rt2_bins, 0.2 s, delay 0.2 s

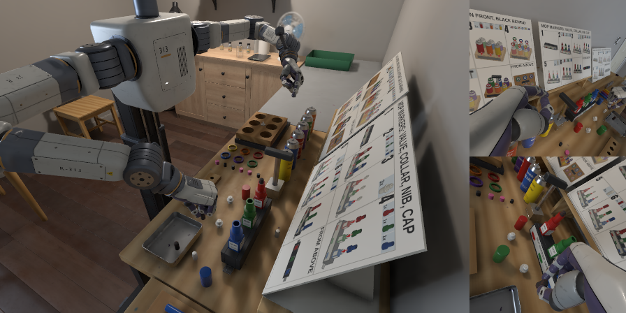R 418 -307 112, 1 0 -100, 69 72 1, 2, tips 15 33 124, 16 56 126, 7 44 65, -10 41 58, -21 41 52. L 455 154 284, -26 -72 -64, -94 34 0, 0, tips 33 -78 95, 28 -110 121, 5 -40 64, -9 -38 59, -22 -37 55. Base. Camera 684 -635 601, -37 71 -60, 89 46 -1

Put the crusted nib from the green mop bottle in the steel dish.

0 111 117 117 127 128 133 255 128 128 128 128 128 128 128 128 128 128 128 128 128 128 128 128 128 128 128 128 128 255 128 128 128 128 128 128 128 128 128 128 128 128 128 128 128 128 128 128
